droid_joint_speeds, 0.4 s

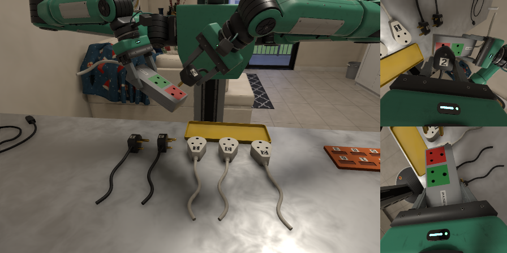R joints 120 69 -106 130 -72 71 -4, 452 -236 209, 15 34 -93, 90 -44 -2, 76. L joints 99 22 -89 93 -45 65 -145, 512 -95 248, -36 -63 -69, -33 -61 72, 49. Torso joints 547. Camera 1086 -104 409, -87 -1 -50, 0 100 -1

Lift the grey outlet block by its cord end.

[0.09, -0.23, 0.07, -0.12, 0.08, 0.20, 0.20, 0.40, 0.00, -0.01, 0.00, 0.00, -0.01, -0.01, 0.01, 0.64, 0.000]
